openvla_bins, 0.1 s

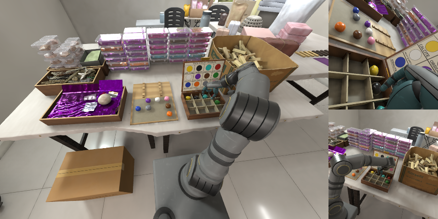R 250 -79 630, 0 62 78, -79 -48 38, 25, tips 12 13 104, 12 65 106, 6 37 59. Base. Camera 526, 0 -63 -78

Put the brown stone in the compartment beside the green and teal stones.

109 130 128 128 128 128 79 128 128 128 128 128 128 128 128 128 128 128 128
